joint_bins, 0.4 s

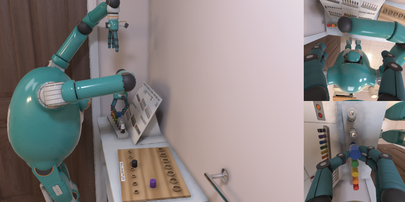R joints 102 29 -81 95 -78 83 86, 377 41 127, -7 0 -100, -100 0 7, 16, tips 0 -17 145, 12 17 146, -12 16 146. L joints 148 37 -84 62 -42 114 -24, 340 -3 528, 0 0 -100, 0 -100 0, 126, tips 0 75 145, 12 -74 147, -12 -74 147. Torso joints 486. Base. Camera 30 -1487 723, 32 89 -32, 94 -33 3

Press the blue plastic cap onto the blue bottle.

128 121 127 122 127 127 128 3 128 128 128 128 128 128 128 128 128 128 128 128 128 128 128 128 255 128 128 128 128 128 128 128 128 128 128 128 128 128
